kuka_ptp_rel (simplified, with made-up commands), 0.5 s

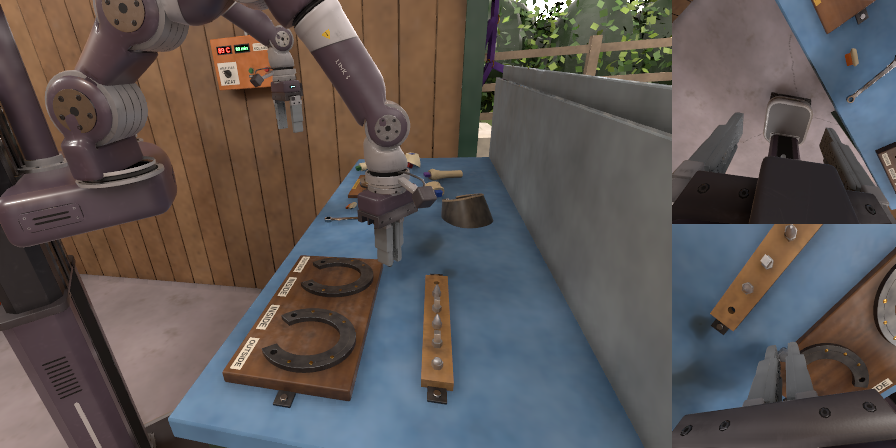R joints 35 43 21 85 0 31 -132, 421 -438 79, 0 0 -100, -99 -14 0, 12. L joints -9 35 1 90 0 53 9, 508 114 238, 0 0 -100, 0 -100 0, 94. Torso joints 817. Base. Camera 73 -873 390, 45 80 -40, 85 -52 -8

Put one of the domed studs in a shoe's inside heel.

R: PTP_REL {A1 1.12, A2 -15.22, A3 10.38, A4 21.78, A5 -0.09, A6 -16.68, A7 -21.89}
R: GRIP(0.0)
L: PTP_REL {A1 -0.03, A2 0.16, A3 -0.04, A4 -0.18, A5 -0.01, A6 0.09, A7 0.03}
